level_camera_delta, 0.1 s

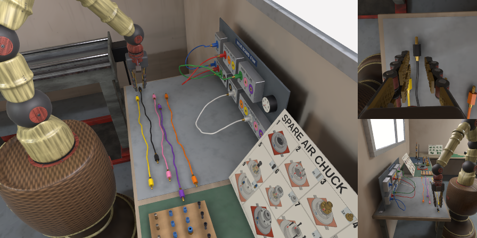R -251 695 1048, -12 98 17, 97 8 24, 26. Base. Camera 1506, -6 66 75, 100 9 0

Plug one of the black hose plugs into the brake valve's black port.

R498518504500500500495 B500500500
